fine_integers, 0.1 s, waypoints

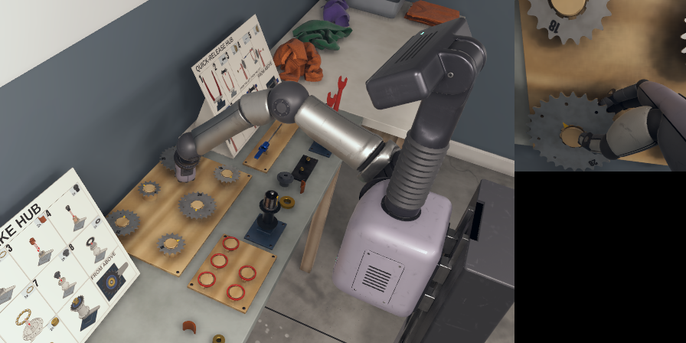R 637 -250 862, 65 -65 -40, -28 29 -92, 18, tips 12 24 105, 20 55 105, 5 55 105, -9 34 56. Base. Camera 67 703 1816, 26 -71 -66, -90 -42 10
63722,-25041,86166,-8868,21522,-14022,1794,1237,2447,10466,1989,5503,10534,516,5499,10525,-853,3380,5583,0,0,0

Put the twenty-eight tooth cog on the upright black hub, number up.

63464,-24774,85706,-8852,21390,-14217,524,1242,3154,10466,1989,4821,10533,516,4818,10524,-854,3452,5537,3,4,0
